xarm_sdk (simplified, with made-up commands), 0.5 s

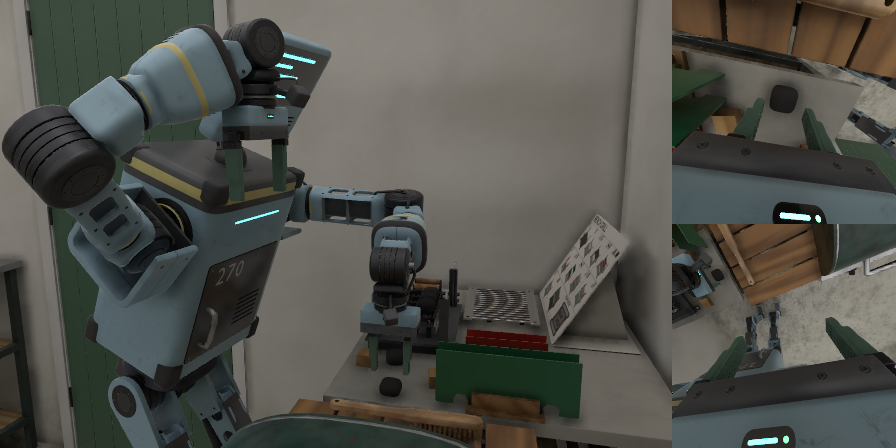R 325 -266 442, 0 0 -100, 0 -100 0, 110. L 445 -1 60, 0 0 -100, -99 -10 0, 54. Base. Camera 772 -968 532, -41 90 -18, 91 41 -2
right.set_servo_cartesian([325.3, -266.2, 441.6, -180.0, -0.2, 0.0])
right.set_gripper_position(850)
left.set_servo_cartesian([445.4, -1.4, 59.5, 180.0, 0.0, -84.2])
left.set_gripper_position(415)
base.move(0.0, 0.0, 0.0)

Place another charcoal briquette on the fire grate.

right.set_servo_cartesian([325.2, -266.4, 441.6, -180.0, -0.2, 0.0])
left.set_servo_cartesian([445.7, -1.2, 49.0, 180.0, 0.0, -84.4])
